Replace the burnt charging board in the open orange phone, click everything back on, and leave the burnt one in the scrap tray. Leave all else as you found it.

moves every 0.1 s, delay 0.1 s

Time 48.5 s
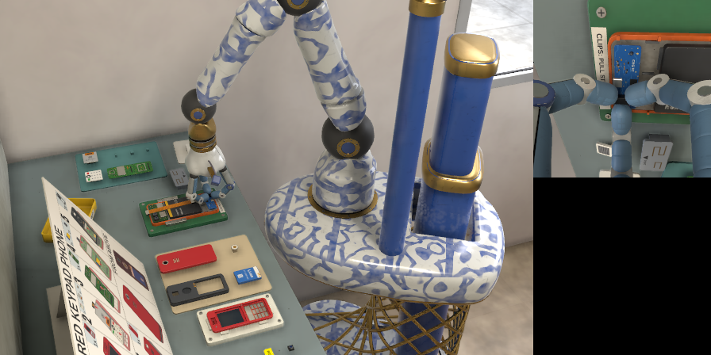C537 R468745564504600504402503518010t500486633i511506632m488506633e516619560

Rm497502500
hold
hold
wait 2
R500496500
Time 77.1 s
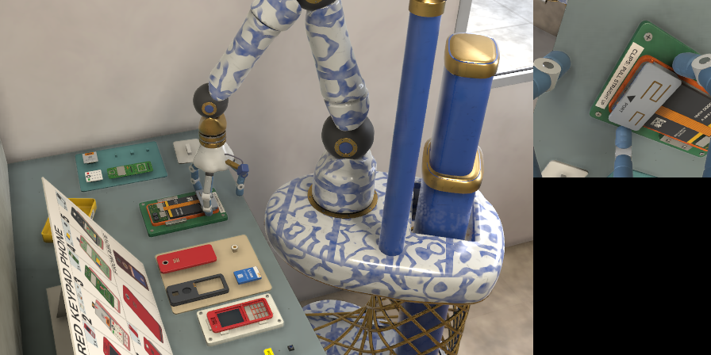C537 R472742562500600499405500468096t500444647i548528647m452528647e523616560

hold
R500494500
R500489500
R500489500
R499493500t500503500i498499500m502499500
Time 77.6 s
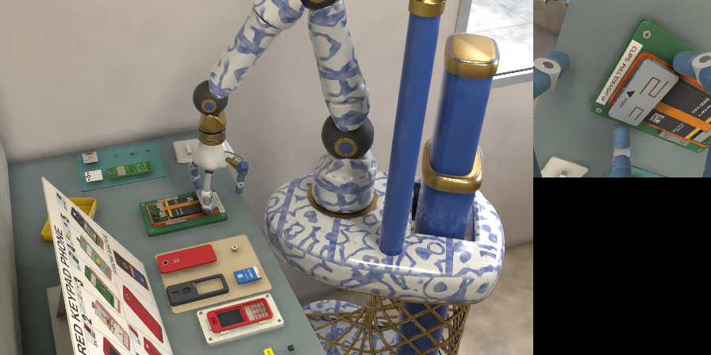C537 R472739562500600499405500469096t500444647i548528647m451528647e526616560

Rt500508500i493496500m507496500
R499500500t500512500i490494500m510494500
R499501500t500510499i490494498m510494498
R499502500t500510495i490494493m510494494
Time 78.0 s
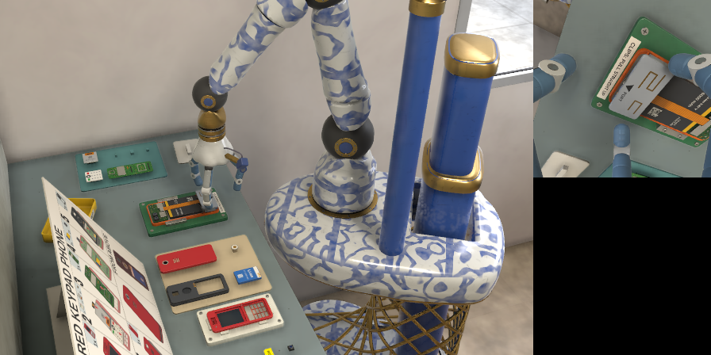C537 R471738562500600499405500469080t500452647i542524647m458524647e526616560

R499502500501500500500i496497497m505498497
R498501500t500510498i489493498m512494498
R499502500500499500500t500501499i499499498m501499498
R500503500t500504497i497498499m503498499
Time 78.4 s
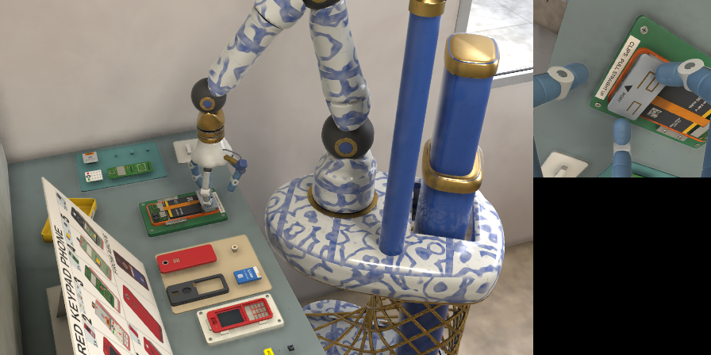C537 R471738562500600500405500468057t500463643i532518643m468519643e525616560

R500504500500500500500t500512494i486492494m514492494
R500504500t500499498i501501498m498501498
R500505500t500502499i496498498m504498498
R500506500t500508496i490494494m510494494
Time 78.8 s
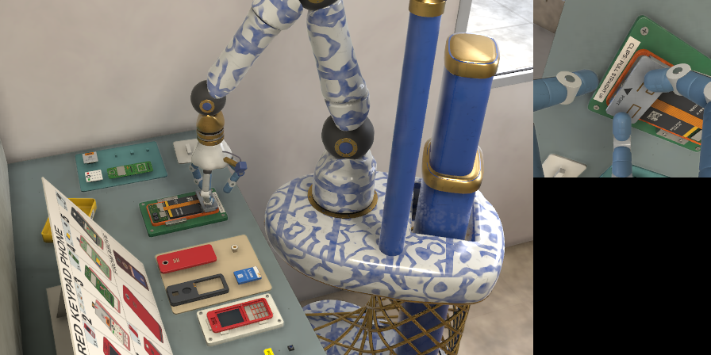C537 R471740562500600500405500468041t500470639i524514639m476514639e524616560

R500509500t500499500i503502500m498501500
R501512500t500494500i507505500m493504500
R501510500i514509503m486508503
R501510500i516510505m484509505
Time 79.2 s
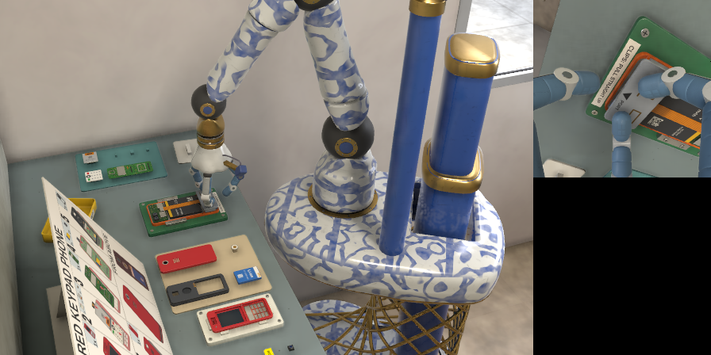C537 R471742562499600500405499468039t500466639i521513634m478513634e521617560

R500509500i519510507m482510507
Ri521511508m480511508
R500504500i521511508m480511508
R500500500t500503498i517509505m484508504
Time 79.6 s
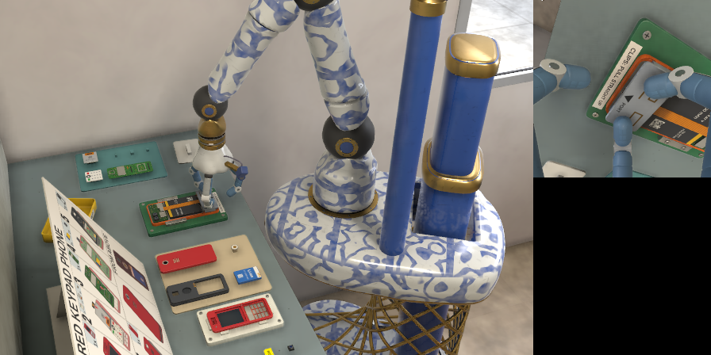C537 R471743562499600500405499468049t500463639i526515633m474516634e522617560

R499497499t500501500i522511508m479511508
R499494500t500495506i523512510m478511510
R499488500i519510509m483509509
R500484500i501501504m500500504
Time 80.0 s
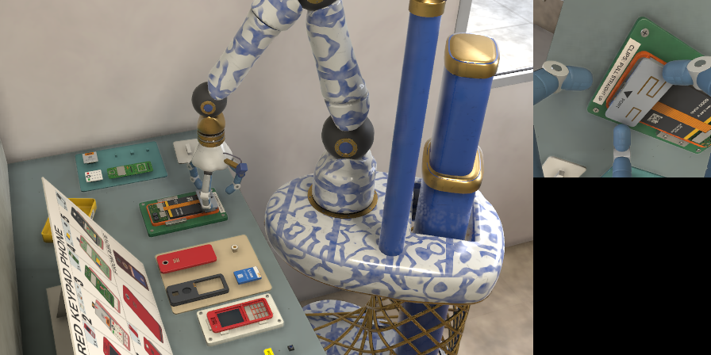C537 R471740562499600500405499468076t500463639i544525642m456525642e524616560

R500488500i487493500m513493500
R500495500i484492498m515492498
Ri488494498
hold
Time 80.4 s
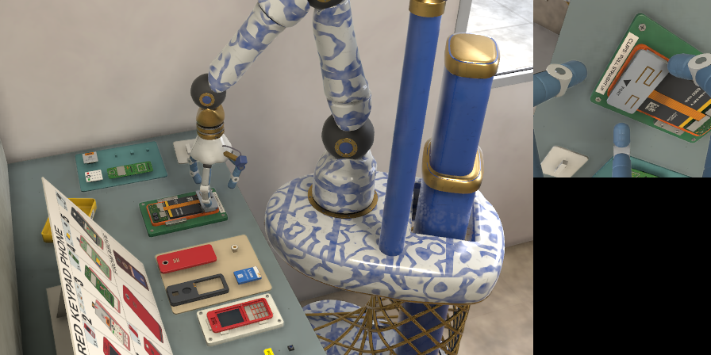C537 R471736562500600500405500468075t500458644i542524645m459523645e527615560

Rt500502497i496497497m504498497
Rt500506493i492495491m508496491
R499501500t500511489i489494489m511494489
R498502500t500512491i490494491m510494491
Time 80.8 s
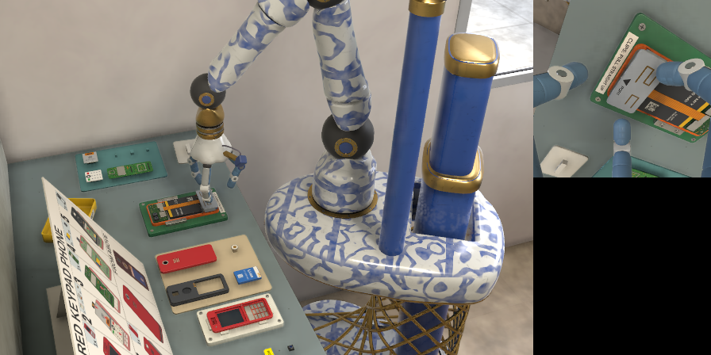C537 R471736562500600500405500468057t500462640i532518639m468518639e527615560

R497504499i491495496m509495496
R497505499i492495499m508495499
R496505498i489494500m511494500
R495505498t500502500i491495500m510494500
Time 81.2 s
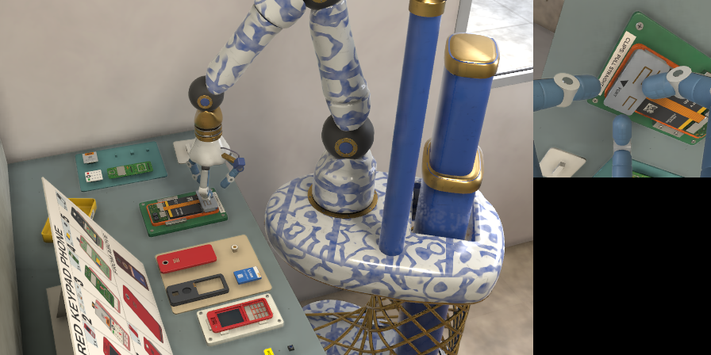C537 R470738561500600500405500468034t500473633i521512633m479512633e524616560

R495506498t500505500i495497500m505497500
R496507498t500509500i497498499m504498499
R496506499t500506500m501499499
R496505499t500504497i492495495m508495495
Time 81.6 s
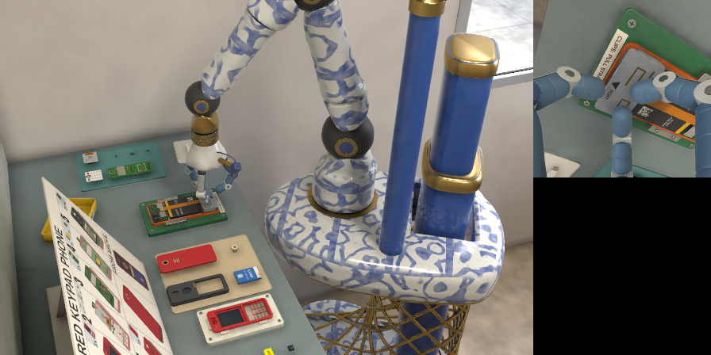C537 R467740561500600500405500468019t500479633i514508633m486508633e520617560

R497503499t500501500i499499500m501500500
R498502499t500504500i500500501
R499502500m497502502
R500503500t500504498i496498497m504498497
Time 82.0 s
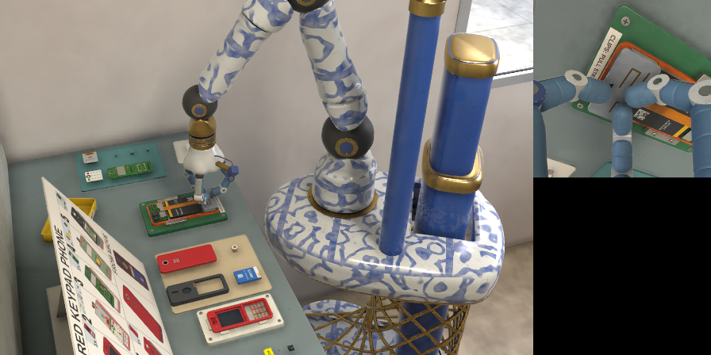C537 R466742560500600500405500468013t500481632i511506632m489507632e519618560

R500506500t500502500i501501500m499500500
R500510500
R500512500
R500513500t500500503i503502503m497501503
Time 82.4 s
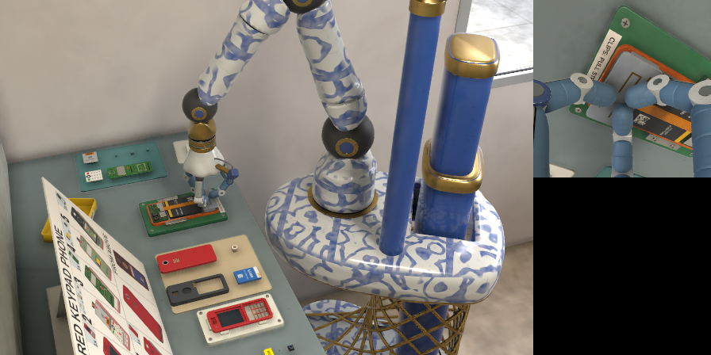C537 R466743560500600500405500468009t500486630i510506630m490507630e517618560

R499513500t500500502i500499501m500499501
Rt500504499i494496497m506496497
Rt500508496i488493492m512492492
R500507500t500510495i486492490m514491490
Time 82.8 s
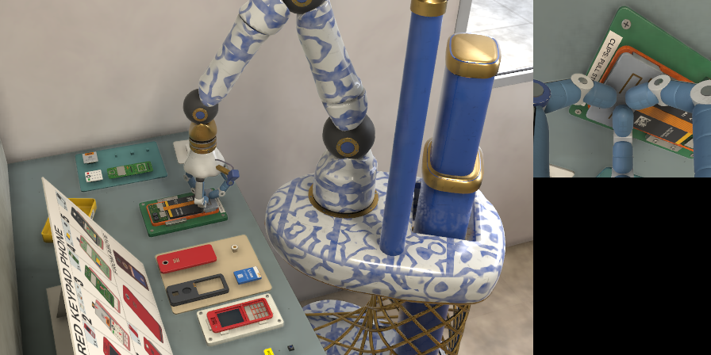C537 R466744560500600501405500468004t500488627i508504627m492505627e516619561

R501500500t500507498i489495493m511494493
R501495500t500502501i495499498m505497498
R501490500t500493504i505505503m495503503
R500484500t500487505i512509505m487507505
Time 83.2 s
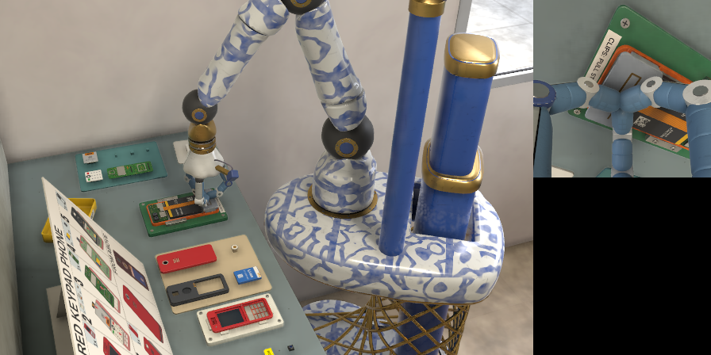C537 R466744560500600500405500468000t500491628i506502627m494504628e517618560

R499482500i513509505
R499488500t500492502m490506503
hold
hold
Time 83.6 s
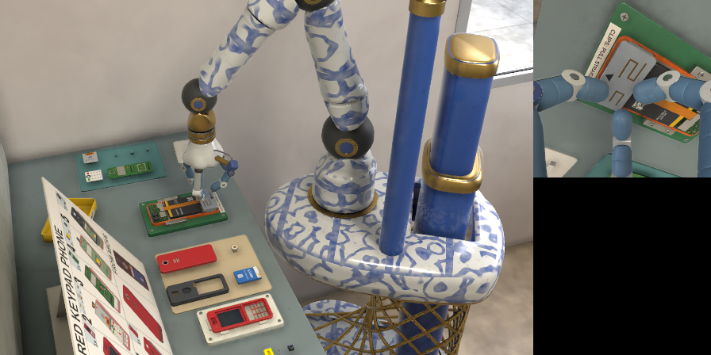C537 R466737560500600500405500468027t500478632i518511632m482511632e522617560

hold
R502495501t500498500i502501500m498501500
R504490501t500493500i507504500m494503500
R506485502t500489503i511506504m489506504
